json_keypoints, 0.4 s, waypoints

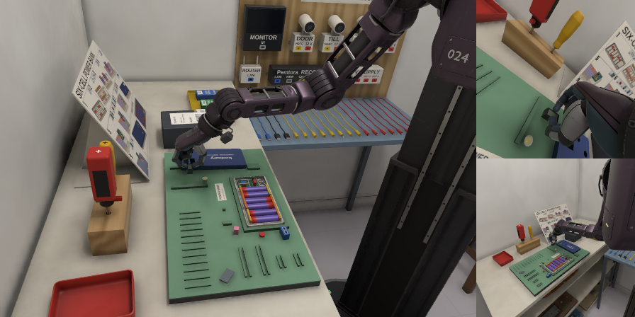R 397 -473 67, -1 -1 -100, 76 -65 0, 4, tips 14 26 91, 16 48 92, 6 37 54, -9 35 48, -18 34 44. Base. Camera 871 126 603, -62 -56 -55, -70 71 7
{"arm": {"points": [398.1, -471.6, 187.2, 388.1, -464.7, 67.2, 406.4, -480.5, 67.2], "thumb": [14.3, 25.8, 90.9], "index": [15.5, 47.8, 92.0], "middle": [5.6, 37.3, 54.2], "ring": [-8.6, 35.3, 48.4], "little": [-18.1, 34.3, 44.2]}, "base": [0.0, 0.0, 0.000]}

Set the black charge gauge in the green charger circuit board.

{"arm": {"points": [356.5, -422.7, 189.2, 345.3, -423.1, 69.3, 365.3, -422.4, 69.1], "thumb": [15.4, 30.6, 89.1], "index": [16.3, 43.2, 89.7], "middle": [5.6, 37.5, 54.0], "ring": [-8.0, 34.8, 48.9], "little": [-17.9, 34.3, 44.1]}}
